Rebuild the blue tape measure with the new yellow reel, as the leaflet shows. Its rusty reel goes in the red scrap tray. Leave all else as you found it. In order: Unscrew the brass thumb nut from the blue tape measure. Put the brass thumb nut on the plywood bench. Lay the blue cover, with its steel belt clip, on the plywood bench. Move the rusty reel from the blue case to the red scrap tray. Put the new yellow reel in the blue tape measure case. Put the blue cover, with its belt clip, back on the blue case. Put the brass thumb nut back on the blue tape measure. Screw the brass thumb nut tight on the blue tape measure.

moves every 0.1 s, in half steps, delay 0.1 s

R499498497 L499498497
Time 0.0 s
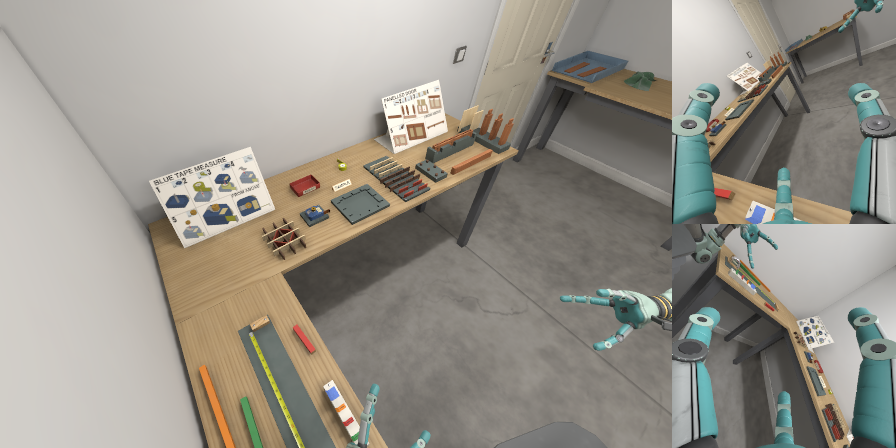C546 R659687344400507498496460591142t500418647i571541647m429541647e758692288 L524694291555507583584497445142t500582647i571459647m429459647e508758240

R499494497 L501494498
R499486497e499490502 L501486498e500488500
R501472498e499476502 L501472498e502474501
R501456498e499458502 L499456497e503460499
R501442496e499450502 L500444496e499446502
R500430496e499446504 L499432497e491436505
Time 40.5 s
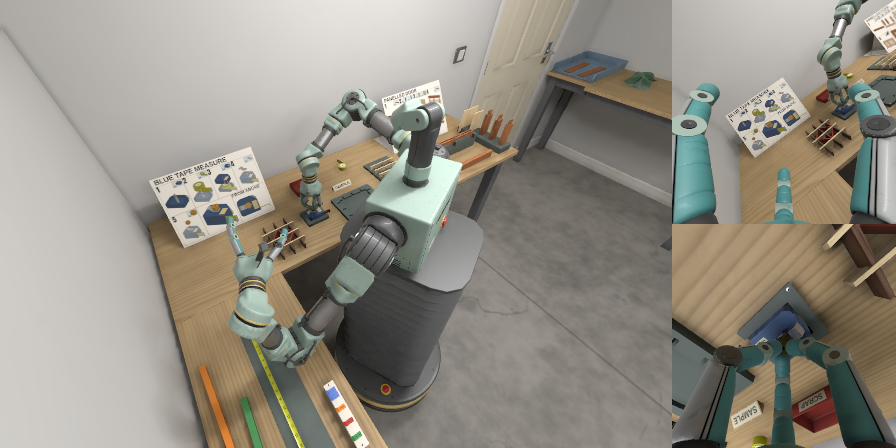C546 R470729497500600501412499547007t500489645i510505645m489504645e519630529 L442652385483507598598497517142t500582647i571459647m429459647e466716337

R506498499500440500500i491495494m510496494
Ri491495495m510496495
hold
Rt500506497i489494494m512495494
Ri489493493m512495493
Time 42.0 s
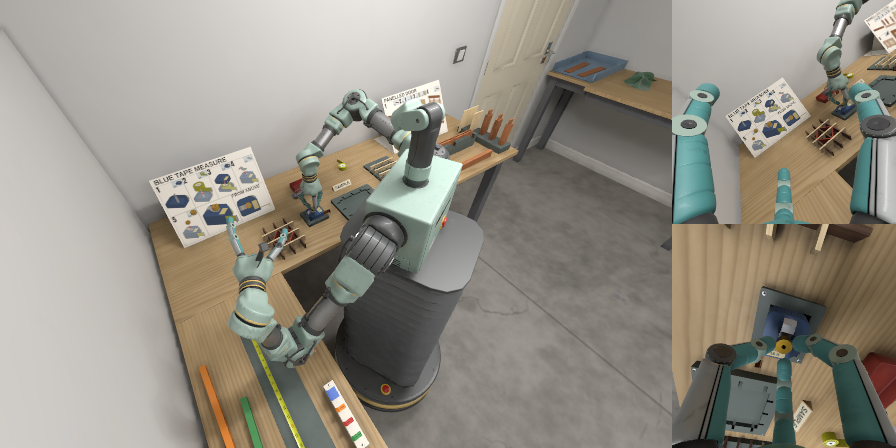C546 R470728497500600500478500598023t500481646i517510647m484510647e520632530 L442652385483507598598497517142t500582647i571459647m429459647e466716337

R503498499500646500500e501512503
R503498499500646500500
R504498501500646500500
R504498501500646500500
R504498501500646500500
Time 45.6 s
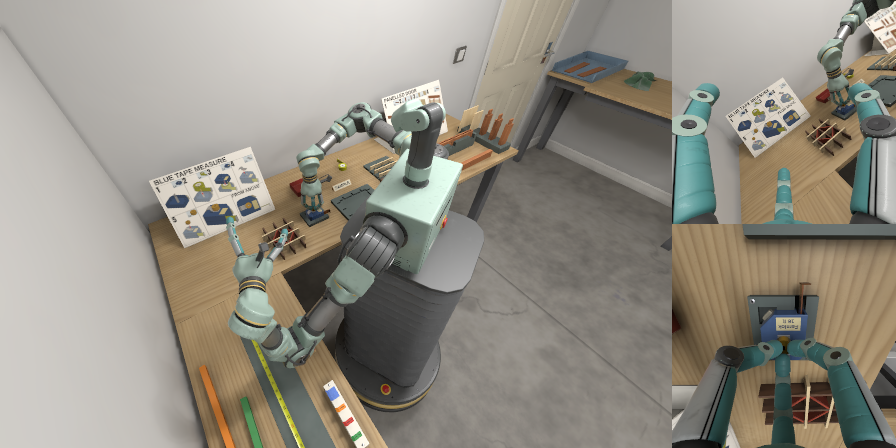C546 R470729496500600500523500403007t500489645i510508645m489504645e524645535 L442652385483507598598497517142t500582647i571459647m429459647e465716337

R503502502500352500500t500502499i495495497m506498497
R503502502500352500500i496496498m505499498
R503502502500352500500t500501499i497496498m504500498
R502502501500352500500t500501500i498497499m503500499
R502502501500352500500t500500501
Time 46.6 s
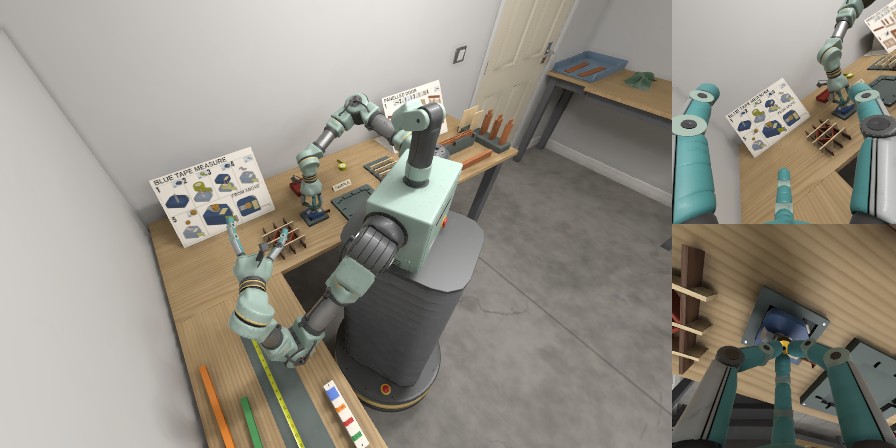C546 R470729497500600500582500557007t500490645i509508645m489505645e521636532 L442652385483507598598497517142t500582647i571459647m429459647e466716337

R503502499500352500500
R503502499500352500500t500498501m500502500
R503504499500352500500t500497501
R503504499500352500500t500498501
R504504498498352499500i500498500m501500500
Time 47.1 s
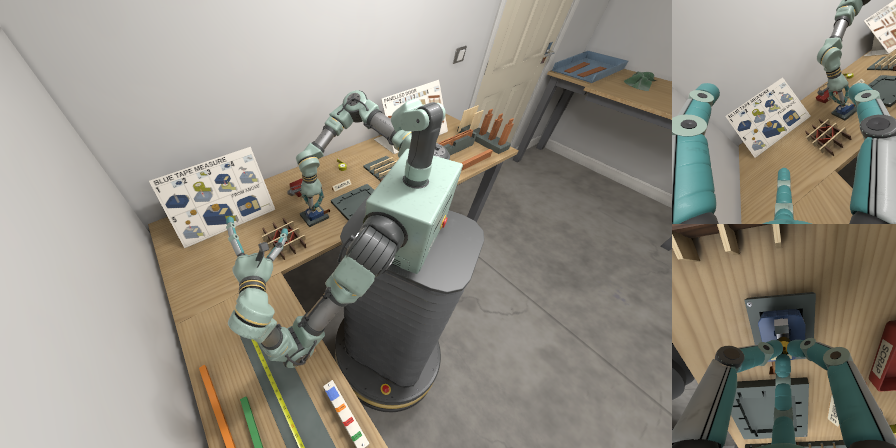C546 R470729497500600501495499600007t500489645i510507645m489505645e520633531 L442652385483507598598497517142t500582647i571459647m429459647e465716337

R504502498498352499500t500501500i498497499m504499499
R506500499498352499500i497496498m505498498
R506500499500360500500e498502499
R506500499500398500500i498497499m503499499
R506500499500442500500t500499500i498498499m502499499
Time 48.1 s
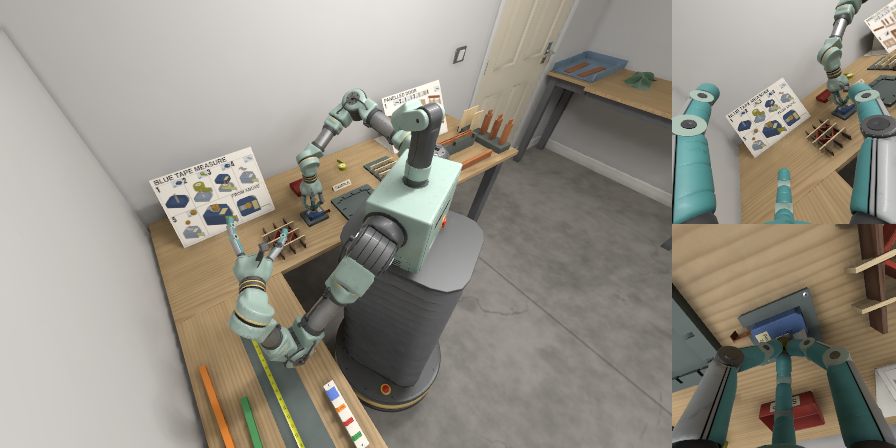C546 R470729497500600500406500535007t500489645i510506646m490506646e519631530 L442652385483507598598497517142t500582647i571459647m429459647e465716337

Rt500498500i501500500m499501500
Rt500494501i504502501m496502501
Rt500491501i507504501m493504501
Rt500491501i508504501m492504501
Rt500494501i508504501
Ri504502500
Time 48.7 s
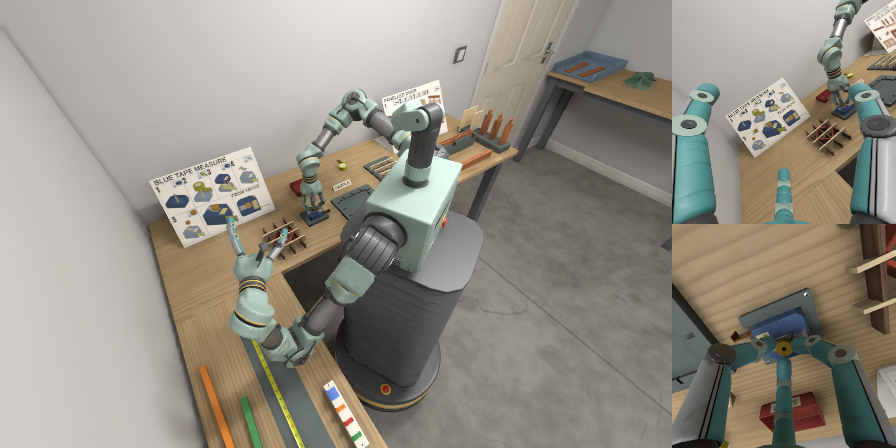C546 R470729497500600500406500535024t500480646i517510646m483510646e519631530 L442652385483507598598497517142t500582647i571459647m429459647e465716337

hold
hold
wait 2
R503496499500508500500
R503494499500524500500
R503494499500550500500
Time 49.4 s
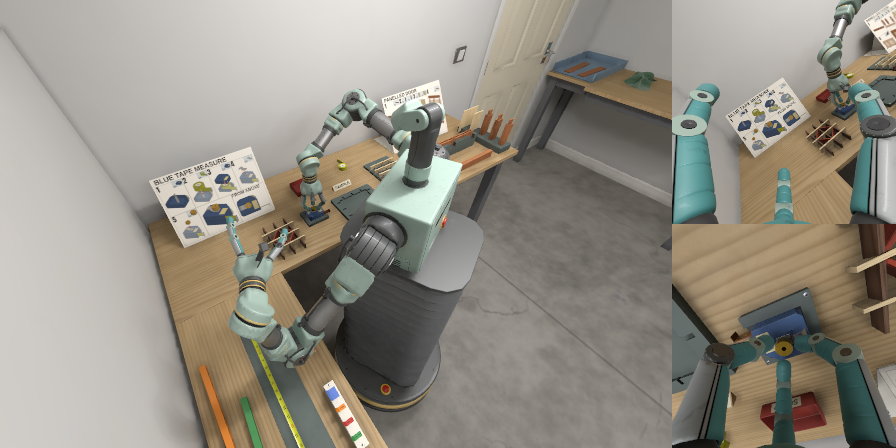C546 R470729497500600500407500537027t500479647i519511646m481511647e519631530 L442652385483507598598497517142t500582647i571459647m429459647e465716337

R502498501500582500500
R503500502500604500500
R503500502500618500500
R503500499500622500500
R503500499500624500500
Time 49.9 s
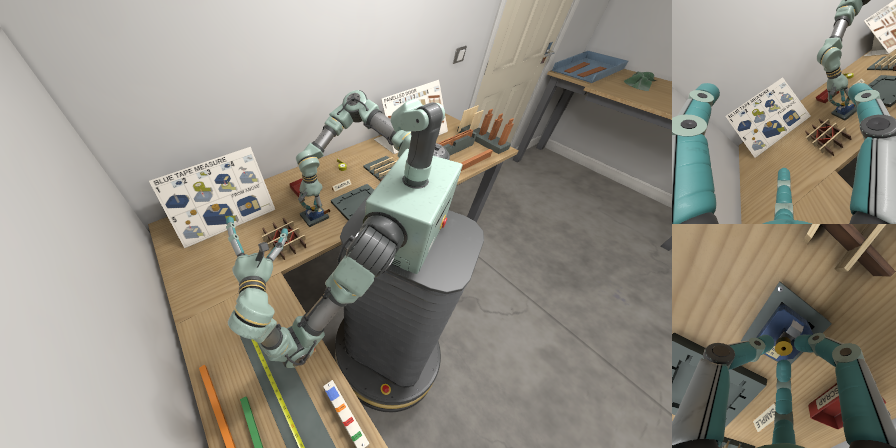C546 R470729497501600500445500584027t500479647i519511646m481511647e520633531 L442652385483507598598497517142t500582647i571459647m429459647e465716337

R503504499500604500500
R503508499502568501500
R503508502
hold
hold
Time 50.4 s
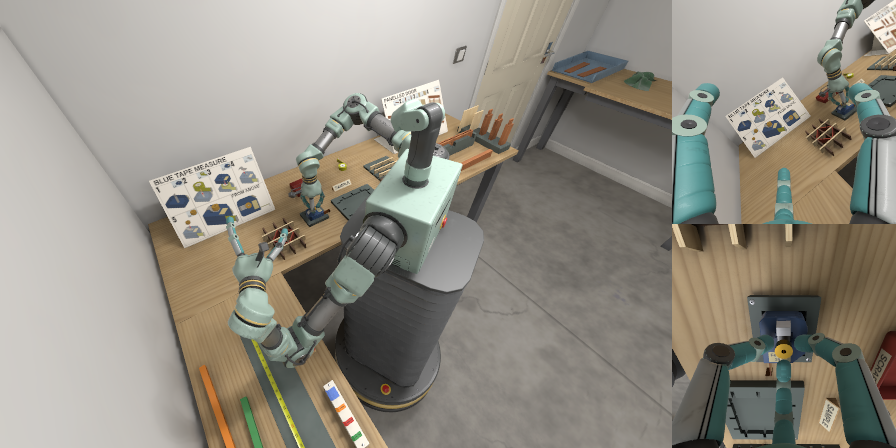C546 R470730497501600500497500600027t500479647i519511646m481511647e520636532 L442652385483507598598497517142t500582647i571459647m429459647e465716337

R503500499
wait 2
Rt500505500i497498501m504498500
R504498501499500502500t500506500
Rt500506500i496498500m504498500
Rt500506500i495497500m505497500
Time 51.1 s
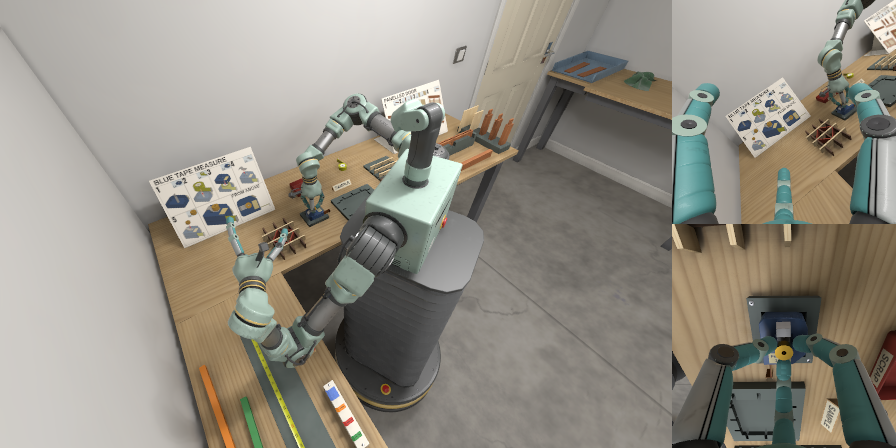C546 R470731497500600500497500600021t500483647i517510647m484509647e520636532 L442652385483507598598497517142t500582647i571459647m429459647e465716337

Rt500501500i495497500m501500500
R502498501t500503499i498499499m502499499
R502496501t500506497i494496496m507496496
Rt500510495i490494494m511493494
R502492501t500509496i491495495m510494495
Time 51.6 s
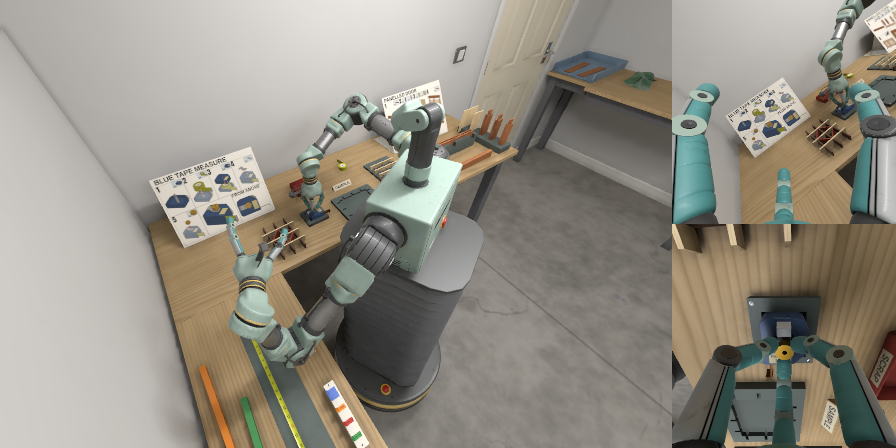C546 R470731497500600500498500600017t500485647i514509647m485509647e521636532 L442652385483507598598497517142t500582647i571459647m429459647e465716337

R503490499
hold
R504494501
hold
hold
hold
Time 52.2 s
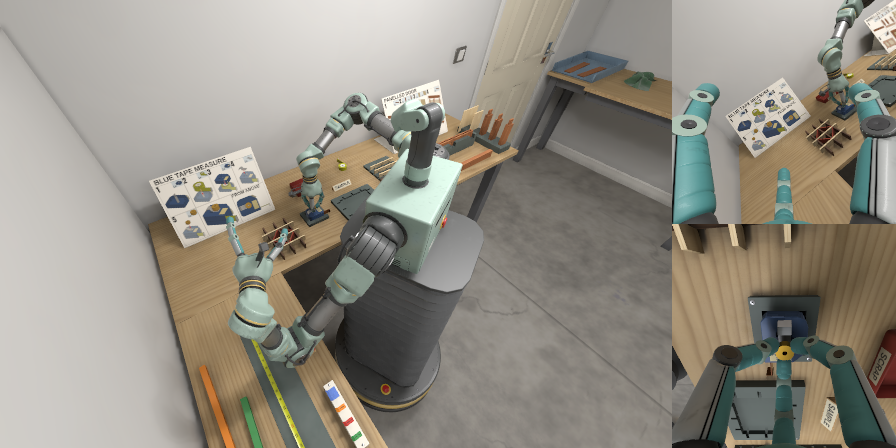C546 R470730497500600500498500600016t500485647i514509646m486508647e521636532 L442652385483507598598497517142t500582647i571459647m429459647e465716337

R503486499500498500500
R504478493
R509474479500494500500
R515480462500488500500i493494496
R522490441500482500500
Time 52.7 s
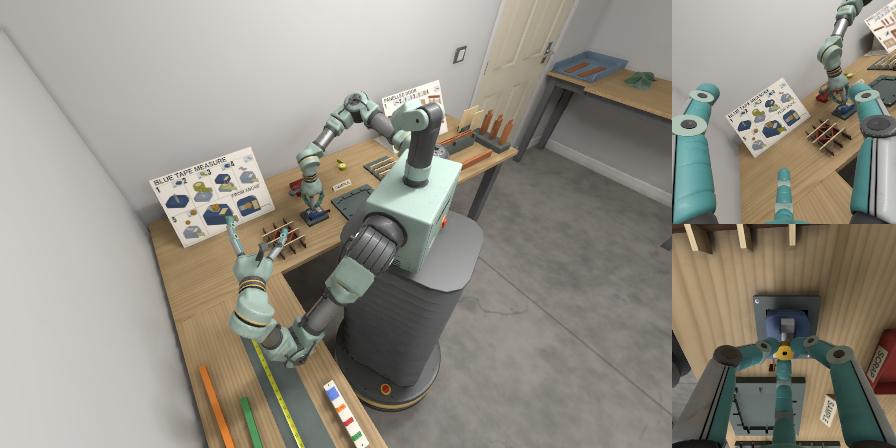C546 R471727495500600500496500600016t500485647i514509646m486508647e521634532 L442652385483507598598497517142t500582647i571459647m429459647e465716337

R529498423500476500500
R533504409500472500500
R536508402500470500500
R535522408498472499500
R529536423498476499500
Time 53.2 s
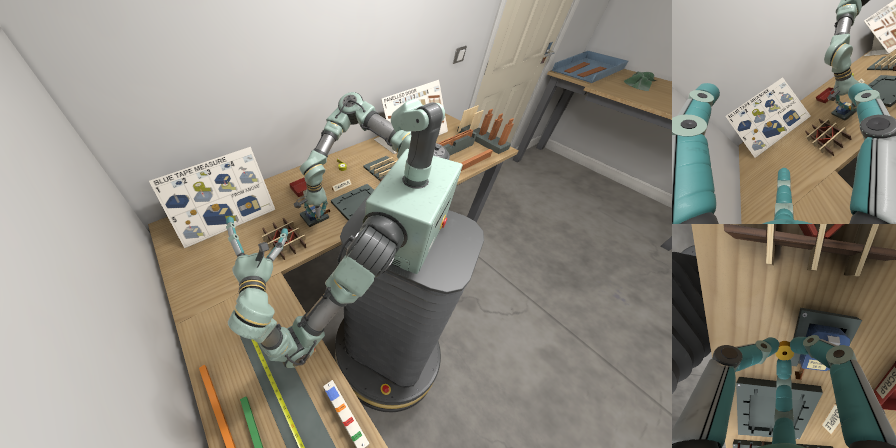C546 R476727479500600500478500598016t500485647i514509646m486508647e515633527 L442652385483507598598497517142t500582647i571459647m429459647e465716337

R521552449498484499500
R512560474
R508556491
R506542499
R502526501
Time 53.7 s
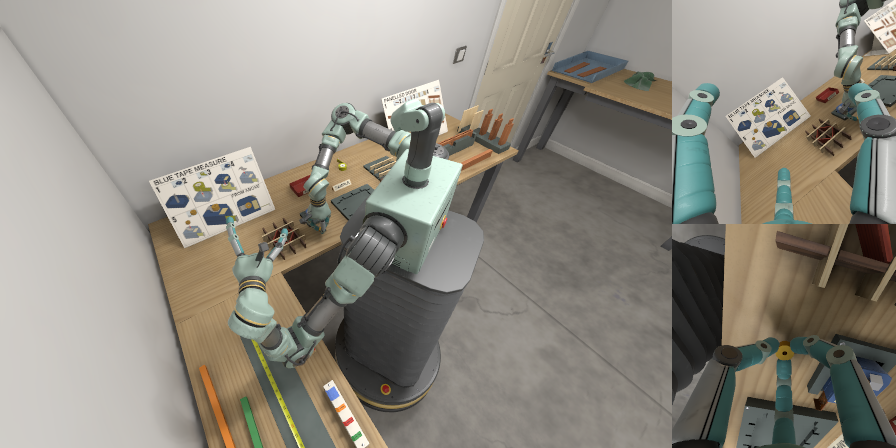C546 R479738470501600500470500595016t500485647i514508646m486508647e509640522 L442652385483507598598497517142t500582647i571459647m429459647e465716337

R503518499
hold
hold
hold
hold
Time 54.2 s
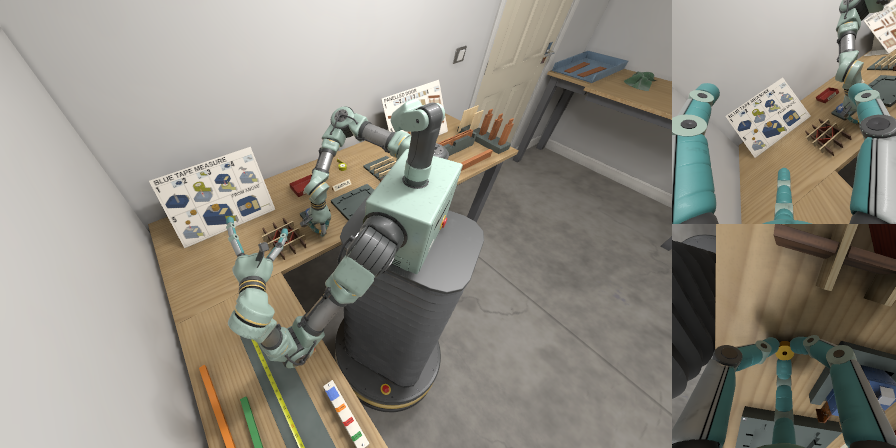C546 R479741470501600500470500595016t500485647i514509646m486508647e508643521 L442652385483507598598497517142t500582647i571459647m429459647e465716337

Rt500506498i494496497m507496497
Rt500502499i498499499m502499499
Rt500499500i501500500m499500500
Rt500498500i502501500m498501500
Rt500497500i503501500m497502500
Rt500496500i504502500m496502500
Rt500488500i510506500m490506500
Rt500481499i516509500m484509500
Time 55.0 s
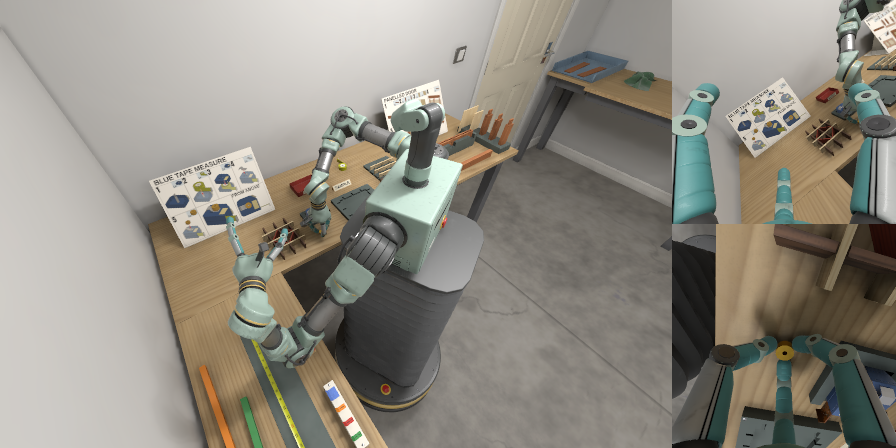C546 R479741470501600500470500595023t500482647i517510647m482510647e508644521 L442652385483507598598497517142t500582647i571459647m429459647e465716337

Rt500476499i521512500m479512500
Ri515509500m485509500
Rt500490500
hold
R502496501
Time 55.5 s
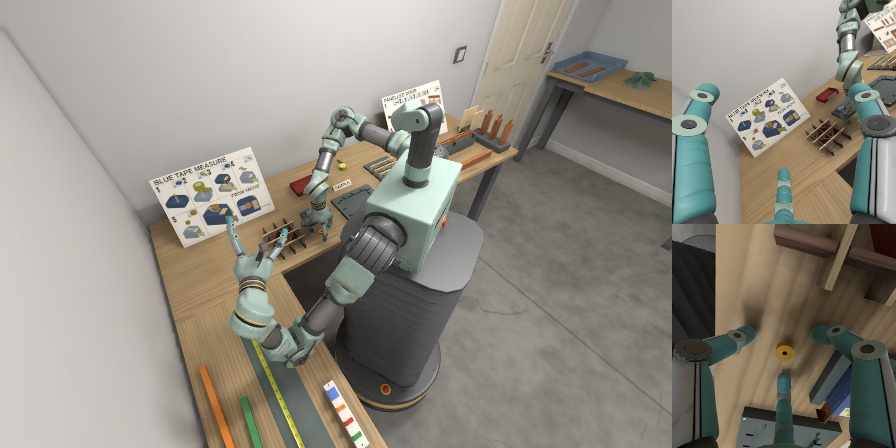C546 R479741470501600500470500595072t500456646i538522647m462522647e508644521 L442652385483507598598497517142t500582647i571459647m429459647e465716337

R502482501i501500500
R503464502
R500444507501498503500
R497434515501494503500
R491442535500488500500
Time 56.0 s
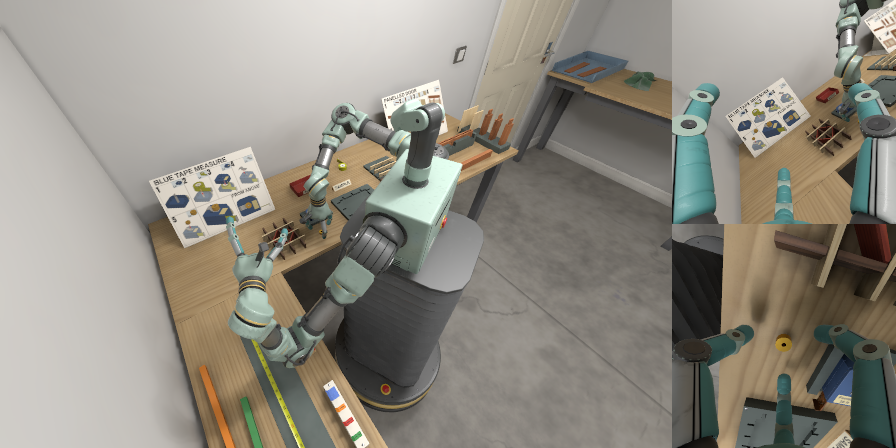C546 R479734471500600500469500595074t500455647i539523647m461523647e510638522 L442652385483507598598497517142t500582647i571459647m429459647e465716337

R483456556500484500500
R475474574500478500500
R470486588500474500500
R468492596500472500500
R469494594500472500500
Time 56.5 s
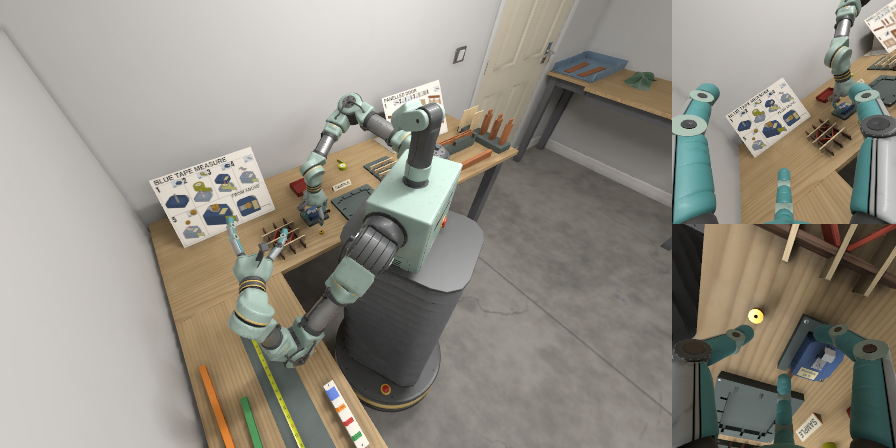C546 R474729483500600500457500590074t500455647i539523647m461523647e515633526 L442652385483507598598497517142t500582647i571459647m429459647e465716337

R473504581500476500500
R479514561500480500500
R489524536
R496528517
R501530506
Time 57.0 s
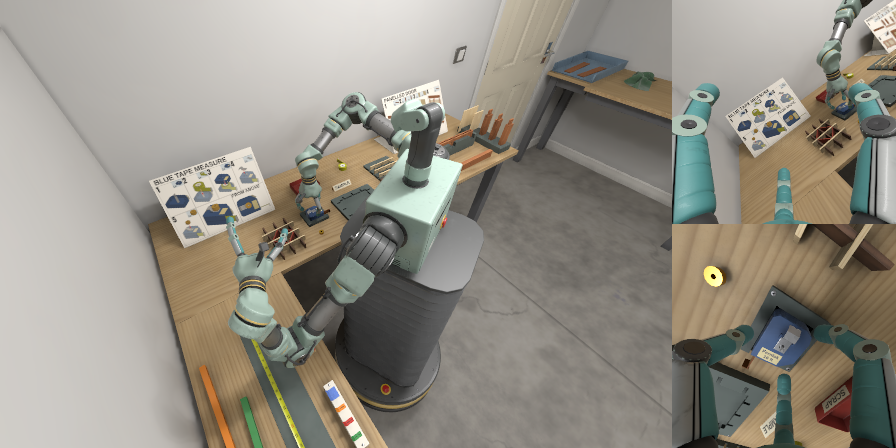C546 R469731497501600499444501583074t500455647i539523647m461523647e519634530 L442652385483507598598497517142t500582647i571459647m429459647e465716337

R503528502
R504520501
hold
R502502501
hold
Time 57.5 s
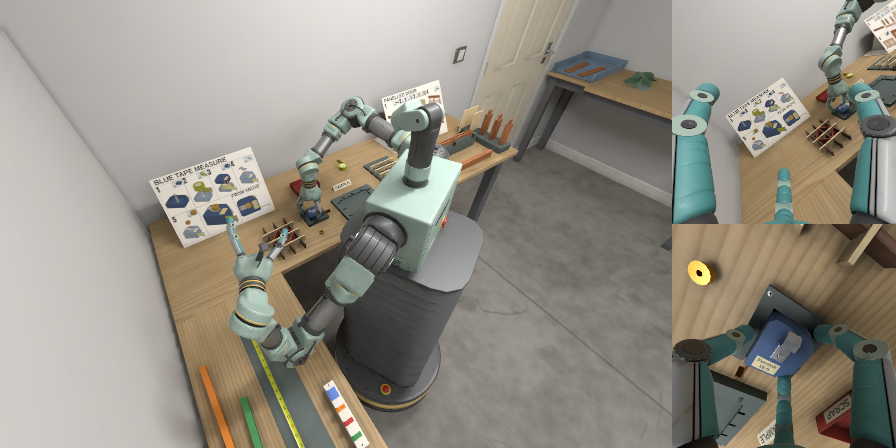C546 R469736497501600500444500583074t500455647i539523647m461523647e518638530 L442652385483507598598497517142t500582647i571459647m429459647e465716337

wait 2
Rt500505500i496497500m504497500
hold
Rt500505500i496498500m504497500
Rt500505500i495498500m505497500
Rt500505500i495498500m505497500
Rt500501500i495497500m501500500
Rt500505498i494496498m506496498
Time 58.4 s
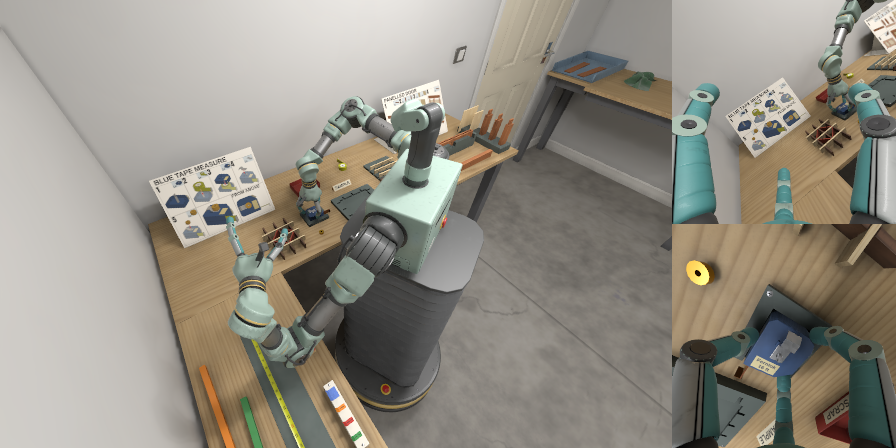C546 R469736497500600500444500583063t500461647i534520647m465520647e518638530 L442652385483507598598497517142t500582647i571459647m429459647e465716337

Rt500510497i488493496m513492496
Rt500515496i483490494m519489494
hold
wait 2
R503486499
R503474499
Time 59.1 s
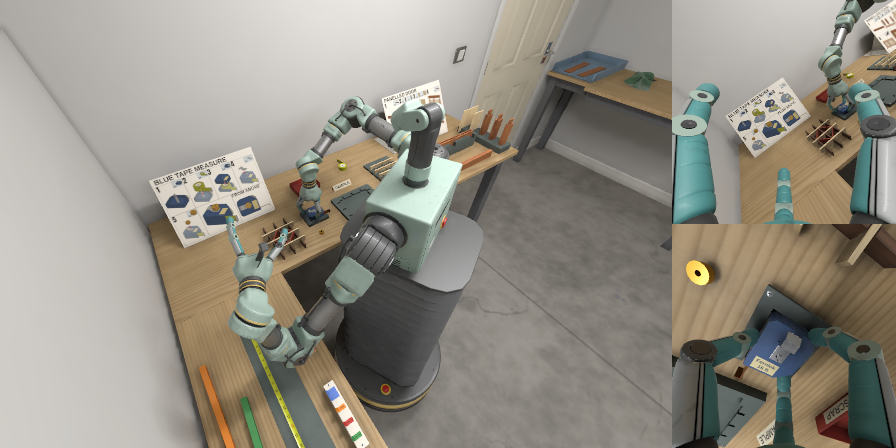C546 R469736497500600500444500583060t500462646i533519646m466519646e518638530 L442652385483507598598497517142t500582647i571459647m429459647e465716337

R503460499
R503452502
R495452511
R485458523
R472472539
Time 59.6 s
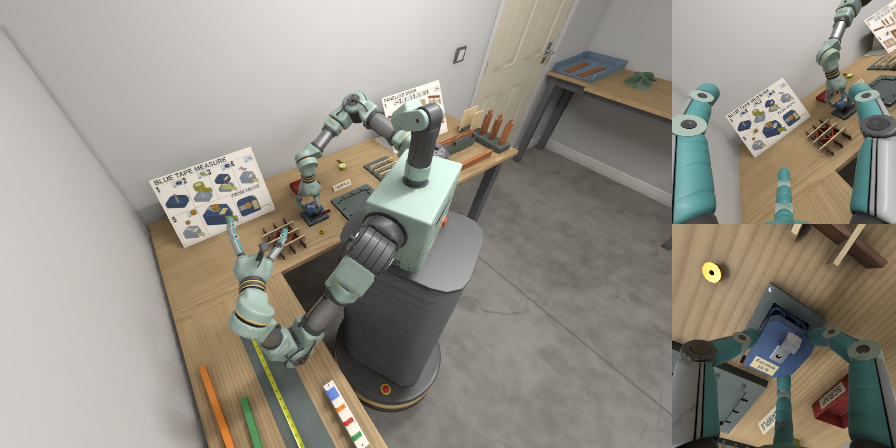C546 R468728498500600500444500583060t500462646i533519646m466519646e519634530 L442652385483507598598497517142t500582647i571459647m429459647e465716337

R462488554
R449498570
R440506580
R441518578
R450532568
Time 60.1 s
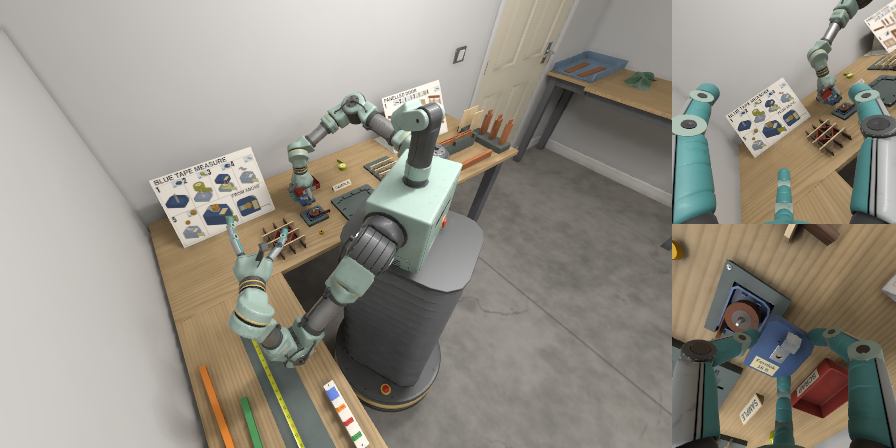C546 R459727510501600500444501583060t500462646i533519646m466519646e519634530 L442652385483507598598497517142t500582647i571459647m429459647e465716337

R467550546
R483562525
R495558511
R502544504
R504528501
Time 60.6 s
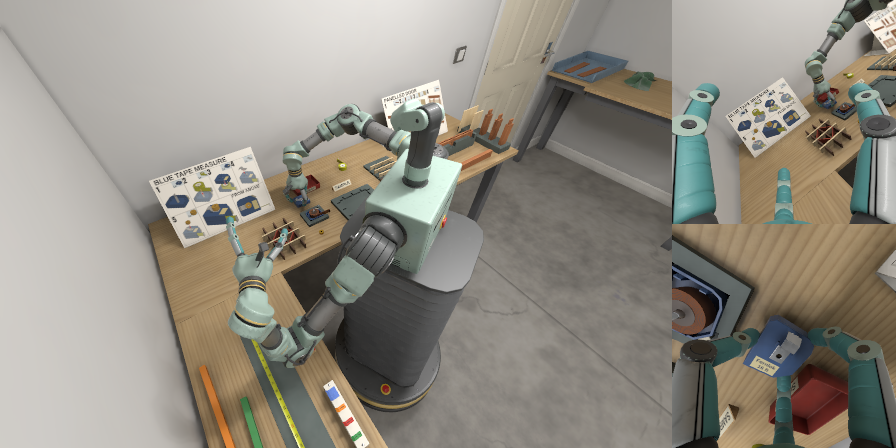C546 R453738518501600499444501583060t500462646i533519646m466519646e514644528 L442652385483507598598497517142t500582647i571459647m429459647e465716337

R504518501
R503510499
hold
hold
hold
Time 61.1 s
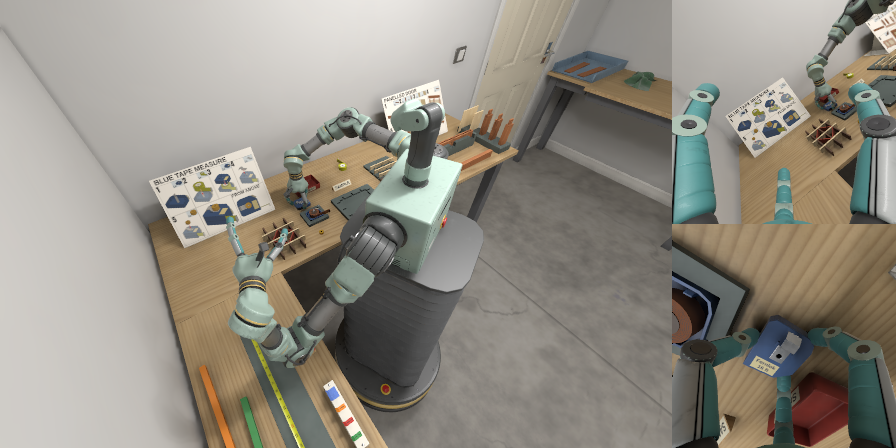C546 R453741518500600500444500583060t500462646i533519646m466519646e514647527 L442652385483507598598497517142t500582647i571459647m429459647e465716337

hold
Rt500507499i492495498m509494498
Rt500499500i499500500m501500500
Rt500498500i501501500m499501500
Rt500497500i502501500m498501500
Rt500497500i503502500m497502500
Rt500495500i505503500m495503500
Rm496502500
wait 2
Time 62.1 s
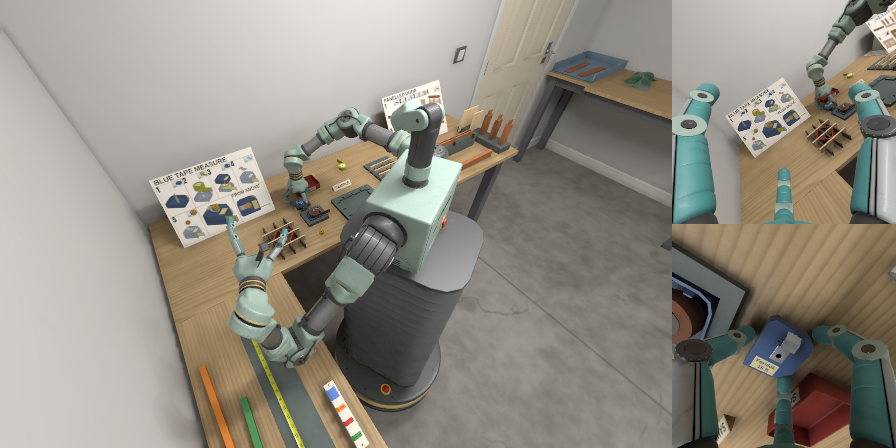C546 R453741518500600500444500583073t500455647i538522646m461522647e514647527 L442652385483507598598497517142t500582647i571459647m429459647e465716337

hold
R504490501
R504474501
R506456499502504501500
R510440492500510500500
R520438480500524500500
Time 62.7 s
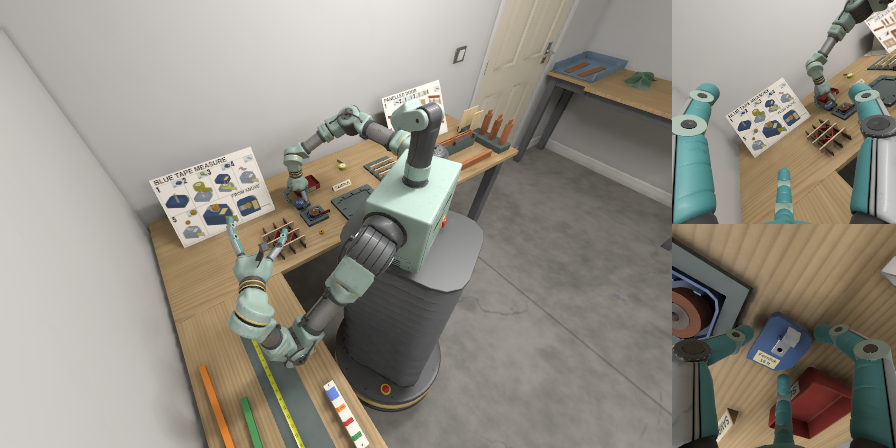C546 R453737518500600500445500583075t500455646i539523646m461522647e514645528 L442652385483507598598497517142t500582647i571459647m429459647e465716337

R533450464500542500500
R546466449500560500500
R556482436500574500500e516468508
R562490428500582500500e514474507
R563492426500586500500
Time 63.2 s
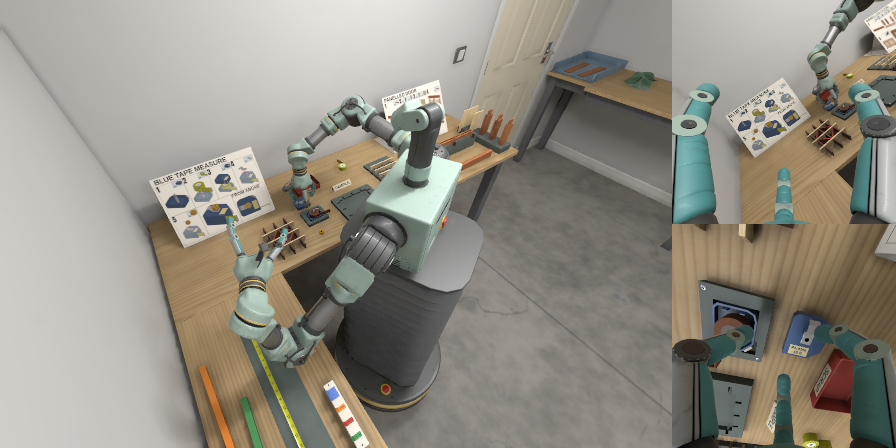C546 R460730509500600500477500597075t500455646i539523646m460522647e518637530 L442652385483507598598497517142t500582647i571459647m429459647e465716337

R558494433500578500500
R548494445500564500500
R534496463500544500500
hold
R510498492
